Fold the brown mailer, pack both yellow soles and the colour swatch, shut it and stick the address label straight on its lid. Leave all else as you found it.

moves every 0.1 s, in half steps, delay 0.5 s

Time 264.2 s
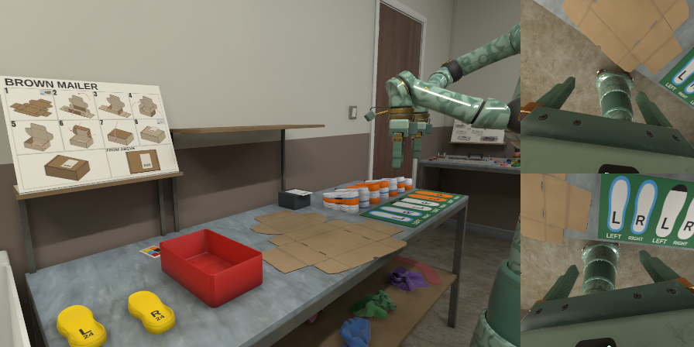C510 R650538539499600500548501588110e703454580 L600535470500600499548501588110e659501433

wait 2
R501500496498502500500
R503498490494506499500
R504498483490512497500e502498502
R503498477486516498500e500496502
R502496471482518498500e502498502
R501492466479524497500e504498503
R501490460475530495500e504498503
R500486454471534494500e506500503
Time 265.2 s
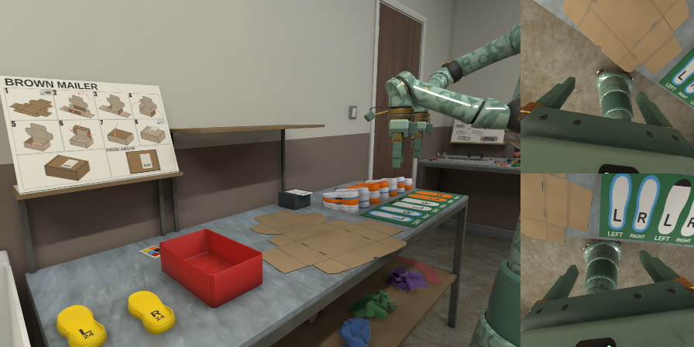C510 R650538537500600494554505584110e703454580 L600535470500600499548501588110e659501433

R496480452467538492500e509500505
R491474449464544491500e509500505
R487468447462550487500e509498505
R481462446458556485500e509498505
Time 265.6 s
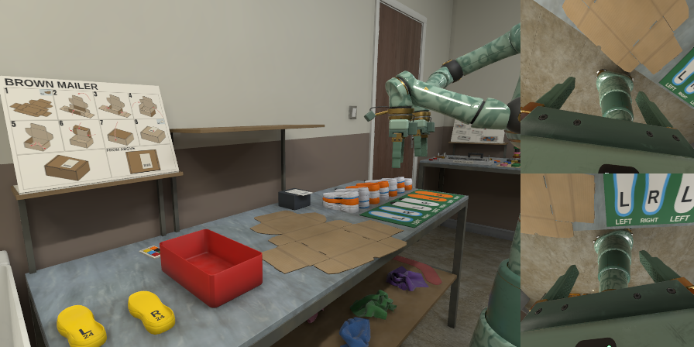C510 R650536529500597477569516570110e704454580 L600535470500600499548501588110e659501433

R471456449455560482500e511502505
R464448454451564478500e511502505
R455442464448568477500e511498507
R446438475448572473500e511498507
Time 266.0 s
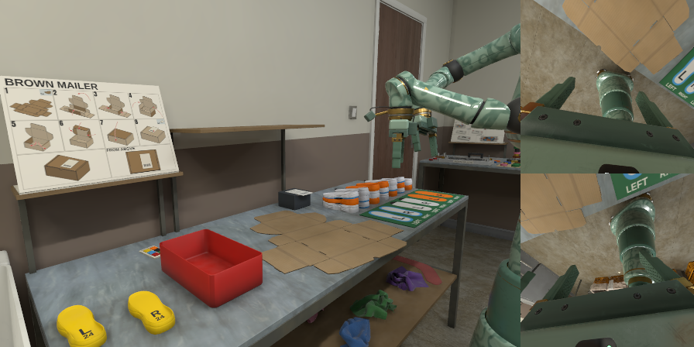C510 R648530518496588453590524537110e705454581 L600535470500600499548501588110e659501433

R438434488445576467500e513500506
R432434503443578463500e515500506
R426438518438582462500e515500506
R424444536438584460500e515500506
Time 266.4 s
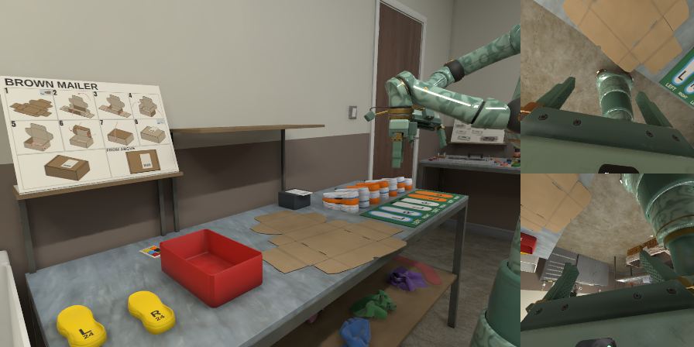C510 R640519509480568429598511482110e707453582 L600535470500600499548501588110e659501433

R425454554436584456500e515500506
R431464570433584452500e515500506
R439478585431586451500e515500506
R448492596431586451500
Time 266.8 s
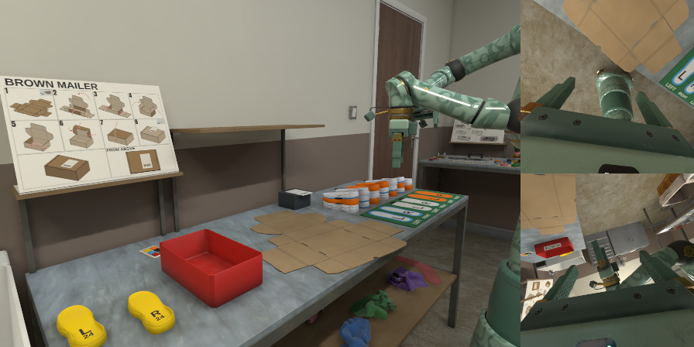C510 R624505511451545425568466435110e710453584 L600535470500600499548501588110e659501433

R461508604431586451500 L502498500
R478522606429586449500
R494534606431586449500e517502506
R511544599433586448500e517504504
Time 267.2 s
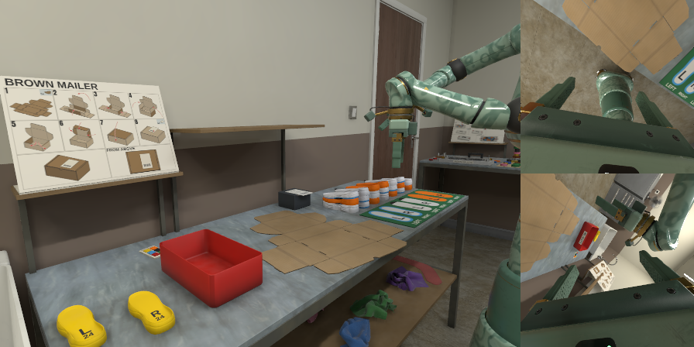C510 R610498527424535446505419442110e712452585 L600535470500600499548501588110e659501433

R530554587435584448500e515502504
R542556575437582452500e513498504
R553554562441580451500e511496505
R559544549445578453500
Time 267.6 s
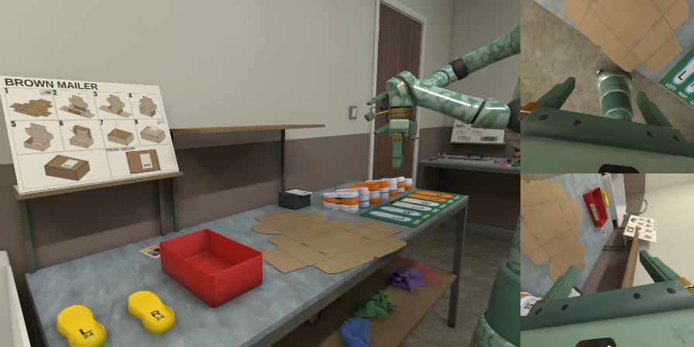C510 R606504549414547477451413505110e715451586 L600535470500600499548501588110e659501433

R561532536449576452500
R562516526454574454500
R560500514458570455500e503488504
R557484505466564458500e498490502
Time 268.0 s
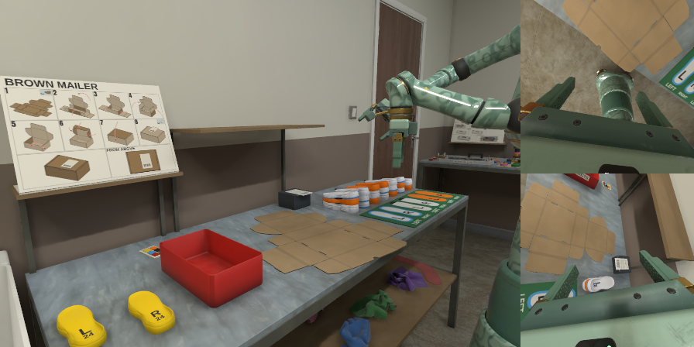C510 R614514563427568497447445564110e718451587 L600535470500600499548501588110e659501433

R550470499475558463500e496486503
R542460498482550468500e492484501
R538456497486542472500e492484501
R532456498491534475500e492484501
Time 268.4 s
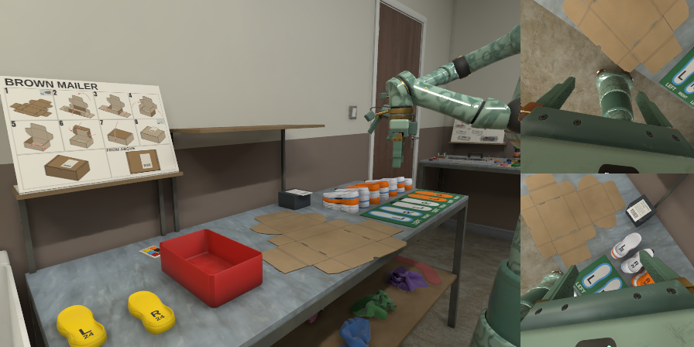C510 R629518570457590501488493599110e719449588 L600535470500600499548501588110e659501433

R530456498493528477500e488486500
R526456497495524480500e490488499
R522460497498522484500e490488499
R518464500500518486500e492490499
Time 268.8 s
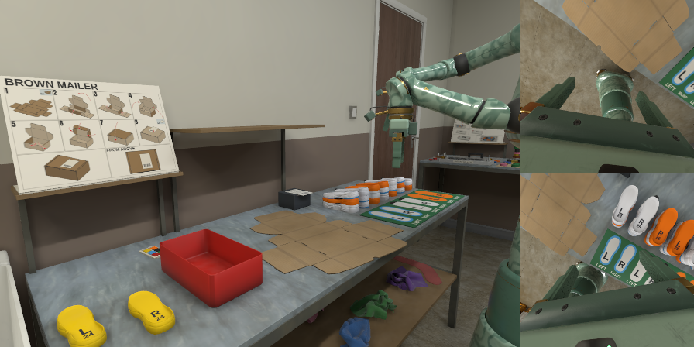C510 R637511569477597500520504598110e718445589 L600535470500600499548501588110e659501433

R516468500500514488500e492492499
R514474500499510490500e498496500
R510480499499508494500
R508486499501506496500
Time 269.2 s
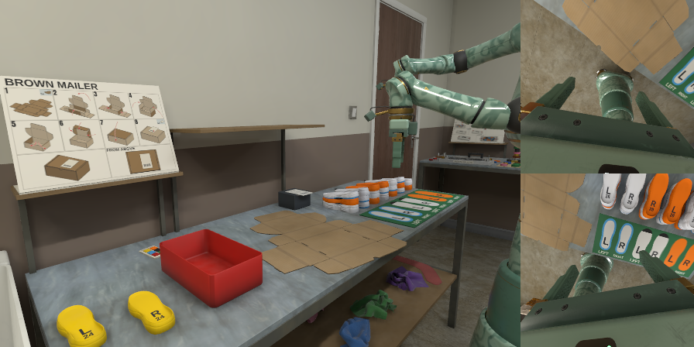C510 R643502569492600500539504592110e717443589 L600535470500600499548501588110e659501433

R506492499
R502496500500500498500
R500498500
hold
